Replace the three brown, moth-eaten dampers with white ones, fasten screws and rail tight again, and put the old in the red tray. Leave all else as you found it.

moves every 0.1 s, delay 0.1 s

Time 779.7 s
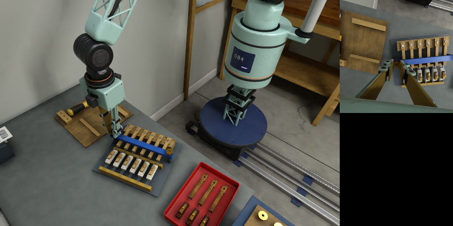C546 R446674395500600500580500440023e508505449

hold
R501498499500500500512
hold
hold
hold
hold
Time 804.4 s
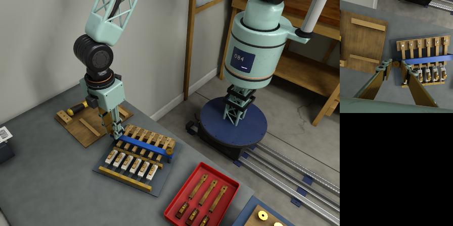C546 R446675394500600500581500441035e508506448

hold
R500500500500483500500
R500500500500467500500
R500500500500461500500
R500499500500461500500
R500499500500461500500
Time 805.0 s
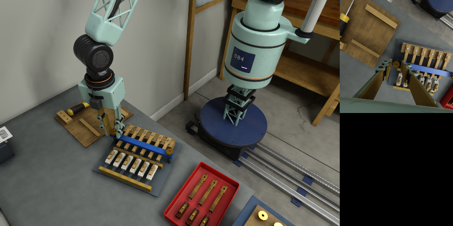C546 R446675394500600500595500470035e508506448

R500500500500461500500
R500501500500461500500
R500500500500461500500
R500500500500461500500
R500500500500460500500
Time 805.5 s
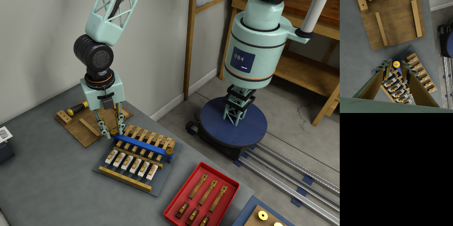C546 R446675394500600500586500551035e508506448

R500500500500460500500
R500500501500460500500
R500500501500460500500
R500500500500460500500
R500500500500460500500
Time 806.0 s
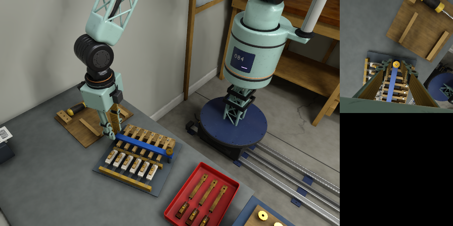C546 R446675395500600500526500597035e508506449

R500500500500460500500
R500500500500460500500
R500500500500460500500
R500500500500460500500
R500500500501460500500
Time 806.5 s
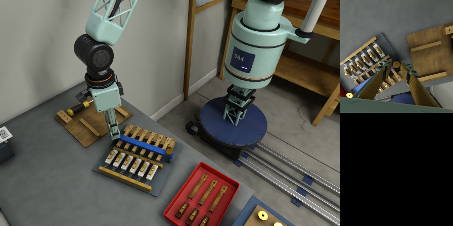C546 R446675395500600500450500587035e508506449

R500500500501460500500
R500500500500460500500
R500500500500460500500
R500500500500461500500
R500500500500461500500
